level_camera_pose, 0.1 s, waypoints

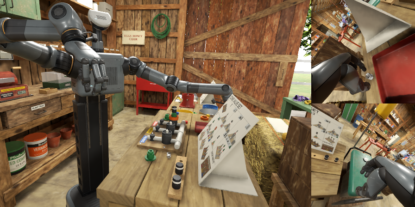R -179 95 516, 0 100 -1, 76 -1 -66, 39, tips 17 18 123, 26 75 124, 6 74 124, -13 40 67. L 480 394 1019, 14 99 3, -10 -2 99, 20, tips 16 -21 124, 26 -72 125, 6 -44 75, -13 -41 67. Base. Camera 431, 1 25 97, 100 -4 0
R455524379500600499576499434039t500500500i500500500m500500500r500500500 L620599505514599503490498599020t500500500i500500500m500500500r500500500 B500500500

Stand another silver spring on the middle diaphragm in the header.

R455524379500600499576499434040r500499499 L620599504515599503490499599019t500497500i499502500 B501500500
